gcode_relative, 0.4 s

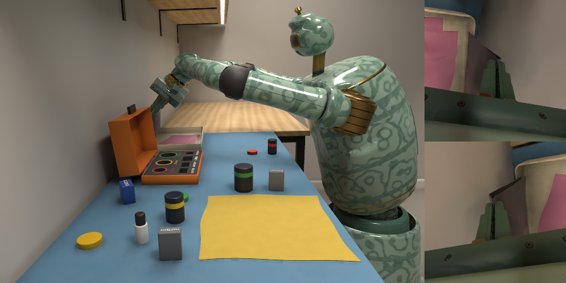R 800 -198 918, 65 4 -76, -76 -5 -65, 3. L 780 20 918, 65 4 -76, 76 5 65, 3. Base. Camera 452 1104 1087, 10 -96 -24, -99 -10 -3

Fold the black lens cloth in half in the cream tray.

T1 G91 G1 X-5.8 Y0.1 Z-6.1 A0.0 B0.0 C0.0 S0.0
T2 G91 G1 X-6.3 Y-0.7 Z-6.1 A0.0 B0.0 C0.0 S0.0
